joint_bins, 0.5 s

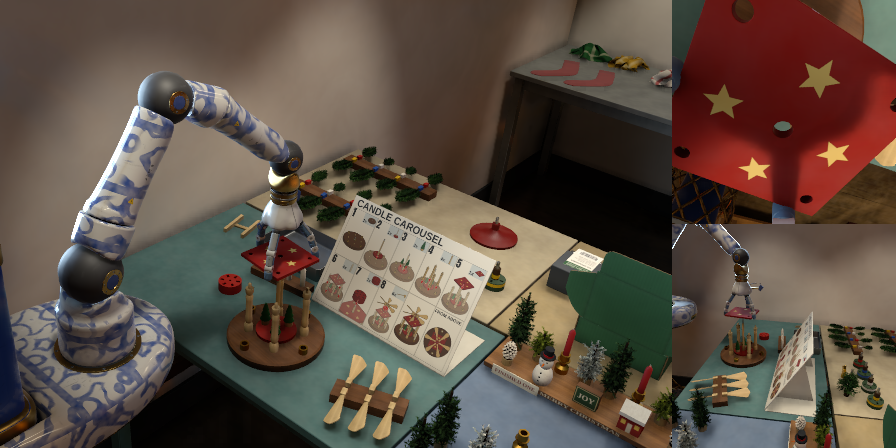R joints -8 29 -18 102 12 50 81, 520 -45 986, 1 0 -100, -11 -99 0, 138, tips 0 -71 148, 71 40 147, -69 39 147. Torso joints 580. Base. Camera -565 -992 1937, 69 51 -51, 63 -77 9

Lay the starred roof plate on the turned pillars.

130 132 129 130 130 123 126 221 128 126 128 127 129 128 129 129 128 128 128 128 128
